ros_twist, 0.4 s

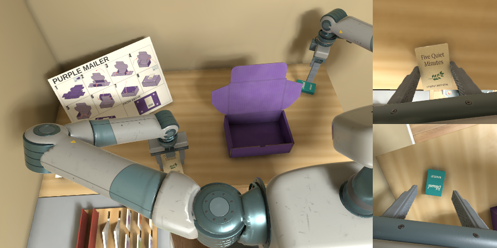R 761 -273 107, 0 0 -100, -90 44 0, 82. L 416 346 50, 0 -1 -100, 13 -99 1, 69. Base. Camera -111 297 1081, 56 -2 -83, -8 -100 -3

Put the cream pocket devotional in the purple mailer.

right_twist: {linear: {x: -0.001, y: 0.000, z: 0.001}, angular: {x: 0.00, y: 0.00, z: 0.00}}
right_gripper: {position: 0.082}
left_twist: {linear: {x: 0.000, y: 0.002, z: 0.050}, angular: {x: 0.00, y: 0.00, z: 0.00}}
left_gripper: {position: 0.064}
cmd_vel: {linear: {x: 0.000, y: 0.000}, angular: {z: 0.000}}
